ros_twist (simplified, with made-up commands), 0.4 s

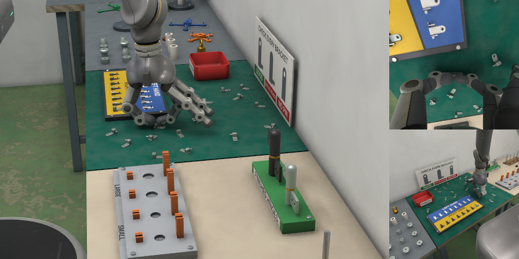R 524 -173 791, 5 -1 -100, 99 -15 6, 1, tips 0 -14 158, 30 125 157, 0 11 160, -30 125 157. Camera 521 -1571 1446, 6 90 -43, 100 -8 -2

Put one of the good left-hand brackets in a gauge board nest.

twist: {linear: {x: -0.004, y: 0.010, z: 0.029}, angular: {x: 0.00, y: 0.00, z: 0.02}}
gripper: {position: 0.000}
thumb: {thumb_x: 0.000, thumb_y: 0.000, thumb_z: -0.003}
index: {index_x: 0.000, index_y: -0.020, index_z: 0.015}
middle: {middle_x: 0.000, middle_y: -0.005, middle_z: -0.003}
ring: {ring_x: 0.000, ring_y: -0.020, ring_z: 0.015}
